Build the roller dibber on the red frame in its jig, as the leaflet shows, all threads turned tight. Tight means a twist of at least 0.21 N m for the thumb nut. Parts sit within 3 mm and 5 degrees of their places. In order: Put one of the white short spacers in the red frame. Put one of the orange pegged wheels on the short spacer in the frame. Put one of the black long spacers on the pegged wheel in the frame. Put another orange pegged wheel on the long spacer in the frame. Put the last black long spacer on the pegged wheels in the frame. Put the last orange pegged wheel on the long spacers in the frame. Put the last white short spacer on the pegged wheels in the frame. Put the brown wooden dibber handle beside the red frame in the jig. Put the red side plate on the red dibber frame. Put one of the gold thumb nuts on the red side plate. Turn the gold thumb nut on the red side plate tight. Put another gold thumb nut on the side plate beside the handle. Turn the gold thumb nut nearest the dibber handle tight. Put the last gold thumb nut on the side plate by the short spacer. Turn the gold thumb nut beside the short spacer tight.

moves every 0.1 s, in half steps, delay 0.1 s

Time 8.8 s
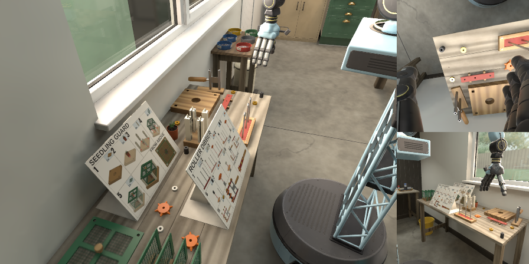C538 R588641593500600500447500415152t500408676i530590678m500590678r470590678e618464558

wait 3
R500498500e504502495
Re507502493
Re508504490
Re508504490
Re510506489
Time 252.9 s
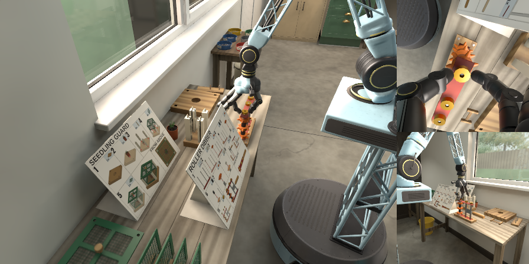C538 R550672511500600500400500500029t500472676i530620661m500524678r470620661e604502494

R500500500500508500500i500499501m500497499r500499501
R500500500500538500500r500497502
R500498500500570500500i500499500e489502464
R500498500500592500500i500499501r500498501
R500500500500604500500r500495503
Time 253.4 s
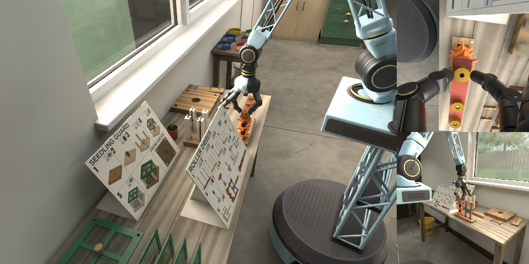C538 R550672511500600500406500535027t500473675i530616664m500523677r470617663e603502490

R500500500500608500500r500494504
R500500500500606500500i500501499
R502500499500606500500
R502500499500606500500
R500500500500604500500m500497499r500499501
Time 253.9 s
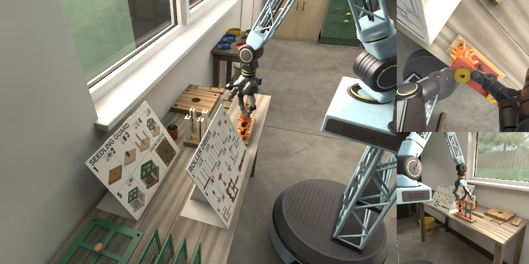C538 R550672511500600500479500598027t500473675i530614666m500523677r470611667e600503479

R500500500500604500500t500502500
R502502499499604498500
R502500499500604500500
R500500500502602499500e482518443
R502502499500602500500
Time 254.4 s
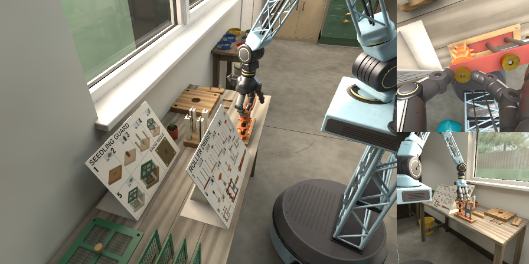C538 R551672511500600500570500572026t500474675i530613667m500523677r470611668e597506467

R499502498500602500500
R500500500500600500500
R499500498500598500500e481528441
R500502500500598500500m500496499
R500500500500594500500t500501500i500502498m500498500
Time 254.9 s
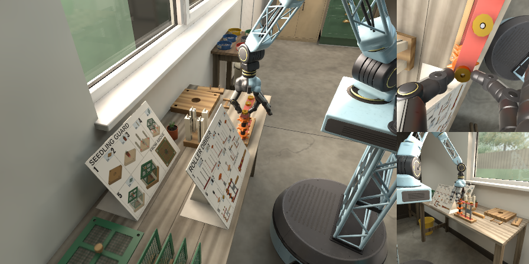C538 R551672511500600500599500485027t500474675i530613667m500523677r470611668e592512452

R499500498500584500500t500501500i500501500m500499500
R499502498499564498500t500499500m500501500
R500502500500532500500i500501499
R501500502500508500500t500498500i500500501m500501500
Ri500501500m500502500
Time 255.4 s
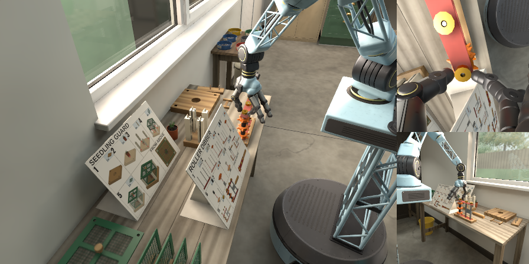C538 R550672510500600500576500435029t500473676i530613667m500525678r470611668e589518442

Rt500498500
R500500500500488500500i500505496m500502500r500506496
R501500502500460500500i500508493r500510493
R501498502500434500500t500499500i500508493m500501500r500510492
R501498502500416500500i500507494m500501500r500507494
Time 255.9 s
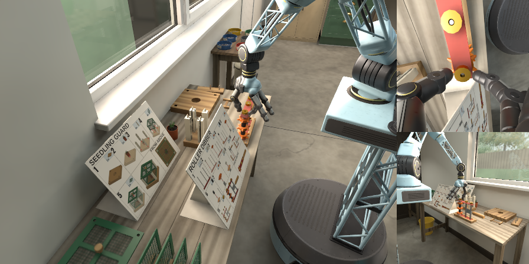C538 R551672510500600500587500451033t500471676i530618662m500527678r470619662e590517444

R500500500500406500500r500504496
R500500500500400500500r500503497
R498500501500400500500i500501499
R500498500500400500500
R500498500501398502500r500507494
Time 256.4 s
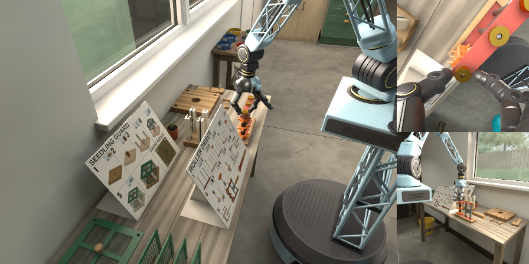C538 R550672511500600500593500538034t500470676i530624657m500528678r470618663e594510458

R500498500501398502500r500507494e516482544
R501500502500398500500r500505496
R500500500500396500500r500503498
R501500502500396500500
R500498500500396500500
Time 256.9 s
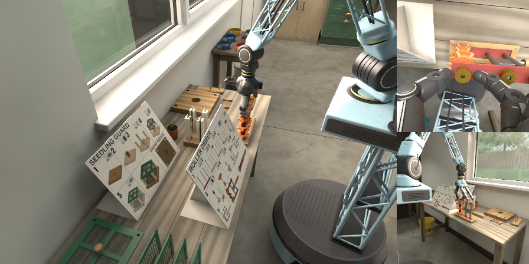C538 R550672511500600501521499598034t500470676i530625657m500528678r470623658e598505470

R500500500499394498500
R500500500499392498500
R500500500498394501500
R500498500498394501500
R500500500500392500500
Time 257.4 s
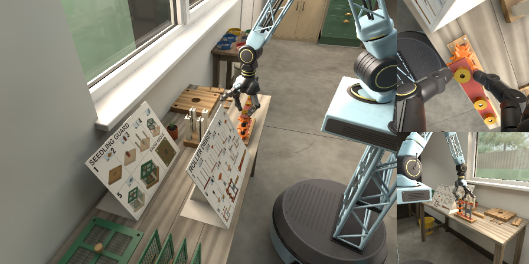C538 R550672511500600500429500570034t500470676i530625657m500528678r470625657e601503483

R500500500500398500500t500503500m500497500
R500500500500410500500t500505500m500496500
R501498502500436500500m500496500
R500500500500470500500t500501500i500499501r500499501
R500500500t500502499i500494505m500498499r500495505
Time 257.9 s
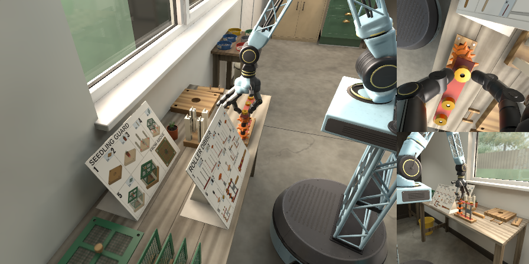C538 R550672511500600501400500499028t500473676i530625657m500524678r470625657e604502493

Rt500504499i500493506m500496499r500493506
Ri500492506r500493506
R500500500500518500500i500493505
R500500500500552500500i500494504r500496503
R500500500498582501500i500496503
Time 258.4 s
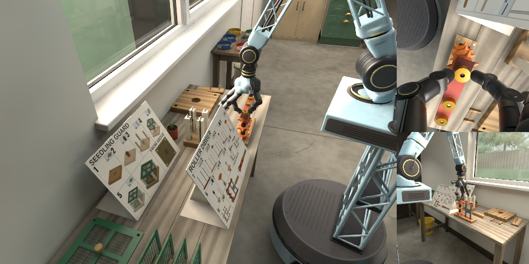C538 R550672511500600501400500503026t500474676i530615664m500523678r470617663e604502493

R500500500498598501500i500497502r500497502e487504458
R500500500500606500500r500497502
R500500500502608499500
R501500502500608500500r500497502
R500500500500608500500
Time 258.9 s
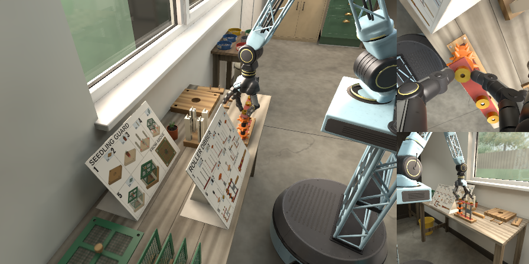C538 R550672511500600500448500586026t500474676i530611667m500523678r470613667e601503482

R500500500500606500500
R500500500500606500500
R500500500500606500500
R500500500500604500500
R500500500500604500500
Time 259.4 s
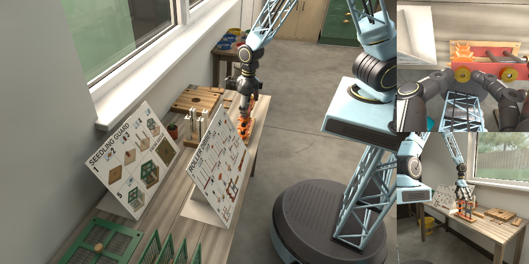C538 R550672511500600500545500589026t500474676i530611667m500524678r470611668e598505470

R502502499500604500500
R500502500502602499500
R500500500499600498500e480526439
R500500500500600500500
R502502499500600500500
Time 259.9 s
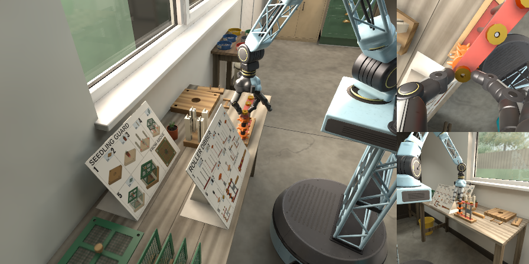C538 R551672511500600500599500514027t500474676i530611667m500524678r470611668e593510456

R502502499500598500500t500502499
R500502500500590500500t500501500m500498500
R500500500500578500500t500499500m500501500
R500500500499552498500
Rt500499500m500501500
